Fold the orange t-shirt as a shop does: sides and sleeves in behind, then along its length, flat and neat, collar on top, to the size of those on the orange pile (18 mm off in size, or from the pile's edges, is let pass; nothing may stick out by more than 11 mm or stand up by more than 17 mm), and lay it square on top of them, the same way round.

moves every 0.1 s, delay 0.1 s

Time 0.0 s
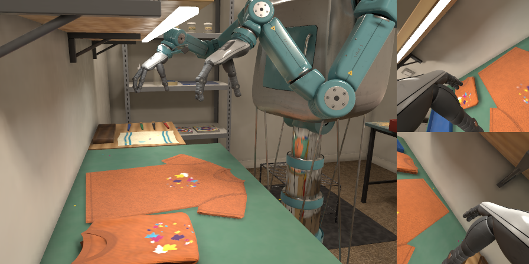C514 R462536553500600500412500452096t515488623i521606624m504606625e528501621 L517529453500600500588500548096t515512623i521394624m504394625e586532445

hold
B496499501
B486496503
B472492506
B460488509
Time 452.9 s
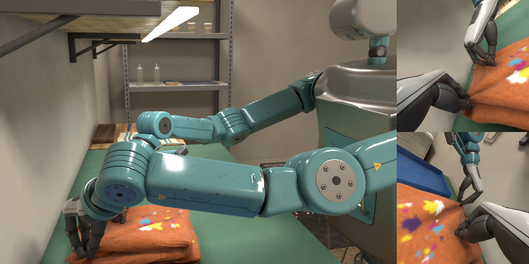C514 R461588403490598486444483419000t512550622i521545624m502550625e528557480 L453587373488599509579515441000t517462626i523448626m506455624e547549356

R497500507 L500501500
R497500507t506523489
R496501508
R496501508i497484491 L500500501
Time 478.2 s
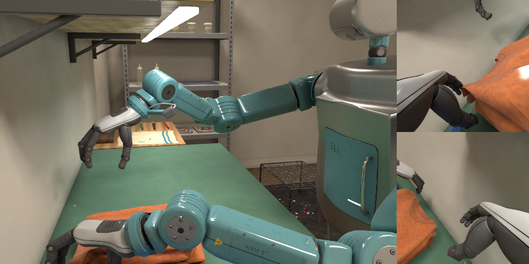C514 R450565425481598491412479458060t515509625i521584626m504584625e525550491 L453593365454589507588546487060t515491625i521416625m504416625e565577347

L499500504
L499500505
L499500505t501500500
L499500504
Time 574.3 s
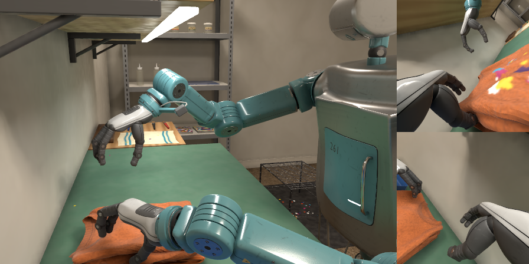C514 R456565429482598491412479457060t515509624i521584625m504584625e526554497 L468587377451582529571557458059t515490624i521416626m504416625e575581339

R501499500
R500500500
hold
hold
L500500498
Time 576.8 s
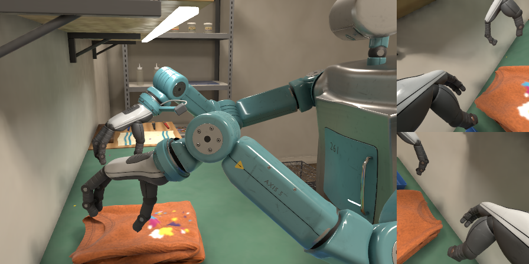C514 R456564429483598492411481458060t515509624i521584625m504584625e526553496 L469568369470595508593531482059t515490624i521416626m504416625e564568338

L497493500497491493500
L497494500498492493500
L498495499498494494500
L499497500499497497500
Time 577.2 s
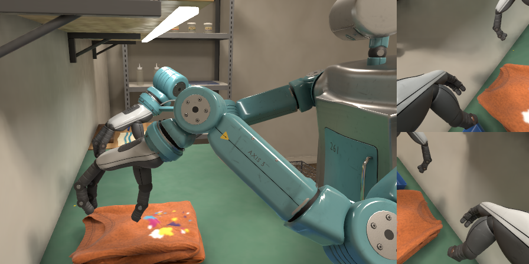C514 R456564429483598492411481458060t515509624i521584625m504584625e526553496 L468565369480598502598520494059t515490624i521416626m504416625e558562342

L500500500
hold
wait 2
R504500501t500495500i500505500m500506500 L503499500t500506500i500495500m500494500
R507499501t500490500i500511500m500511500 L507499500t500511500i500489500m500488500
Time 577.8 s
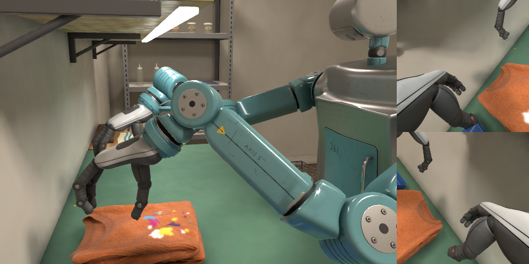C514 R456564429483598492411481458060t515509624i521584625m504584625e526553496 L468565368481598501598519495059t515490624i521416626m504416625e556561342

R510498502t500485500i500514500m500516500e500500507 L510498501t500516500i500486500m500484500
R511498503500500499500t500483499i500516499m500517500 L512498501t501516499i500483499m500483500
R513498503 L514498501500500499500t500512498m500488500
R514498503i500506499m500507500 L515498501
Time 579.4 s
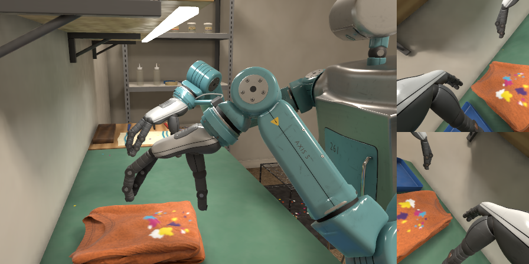C514 R478561434484598493411482458096t515488623i521605624m504606626e529558505 L490561370483598501598517495096t515512623i521395624m504394625e564567335

R500500500 L500500500
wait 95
R501500501 L501500500
R503498503 L504498500
R506496505499500501500 L507496499500500501500
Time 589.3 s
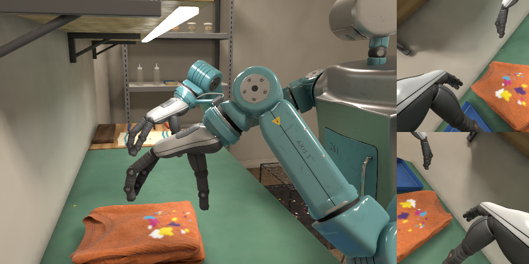C514 R478561434484598493411482458096t515488623i521605624m504606626e529558505 L490561370483598501598517495096t515512623i521395624m504394625e564567335

R509495506499500502500 L511494499500500502500
R511494508499500502500 L513493499500500503500
R513493509499500502500 L514493499500500503500
R514492510499500503500 L516493499500500503500
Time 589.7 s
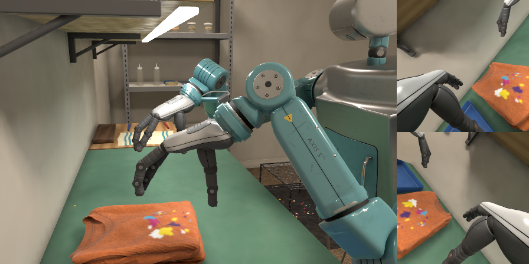C514 R482559436482598492411480458096t515488623i521605624m504606626e530559508 L494559369480598501598520495096t515512623i521395624m504394625e566568333

R514491511499500503500 L517492499500500503500
R514491512498500503500 L517491498500500503500
R515491511498499503500 L517491498500500503500
R515491511499500503500 L518491499500500503500
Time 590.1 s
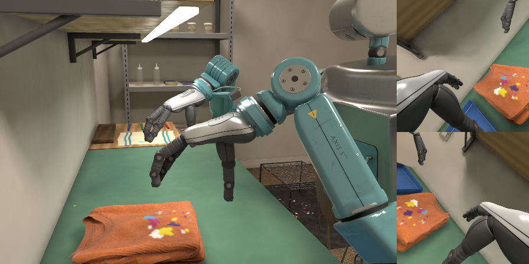C514 R488556441477597489412475459096t515488623i521605624m504606626e531559513 L501555369475597501597525495096t515512623i521395624m504394625e569568331

R514492511499500503500e503497513 L517491499500500503500
R513492510499500503500e504497513 L516492498500500503500e509495488
R512492510499500502500 L515493499500500503500e510491484
R512493508499500502500 L514493499500500503500e509493487
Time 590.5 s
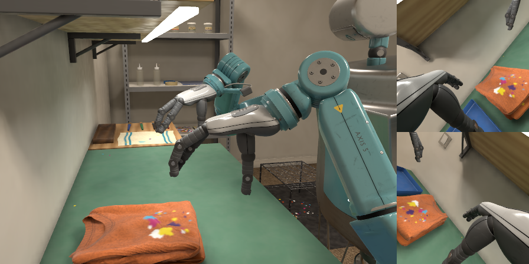C514 R494552446472595487414469459096t515488623i521605624m504606626e533559519 L508551368470595501595530495096t515512623i521395624m504394625e572568327

R510495507499500502500 L511494499501500502500e506495491
R508495506499500502500 L508495499e505495492
L505498500500500501500e503496494
R501499501 Le502498497
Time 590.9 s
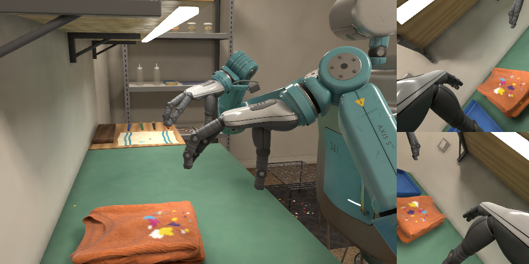C514 R498549449469594486415466460096t515488623i521605624m504606626e534559522 L513549368467594502594533495096t515512623i521395624m504394625e575565323

L500500500
hold
hold
hold
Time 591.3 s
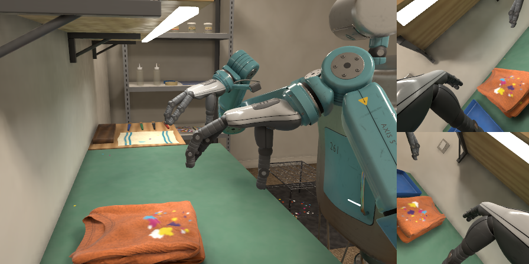C514 R498549449469594486415466460096t515488623i521605624m504606626e534558522 L514548368466594501594534495096t515512623i521395624m504394625e576565322

hold
hold
hold
hold
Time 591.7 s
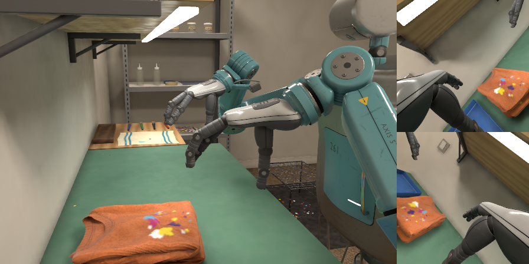C514 R498549449469594486415466460096t515488623i521605624m504606626e534558522 L514548367466594501594534495096t515512623i521395624m504394625e576565322

hold
hold
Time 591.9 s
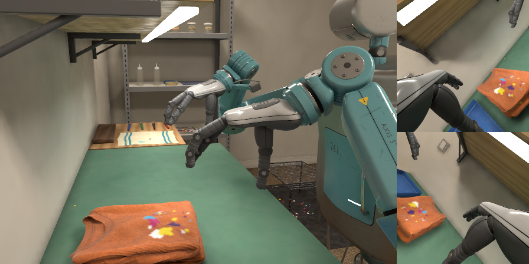C514 R498549449469594486415466460096t515488623i521605624m504606626e534558522 L514548367466594501594534495096t515512623i521394624m504394625e576565322

hold
hold
hold
hold
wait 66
done
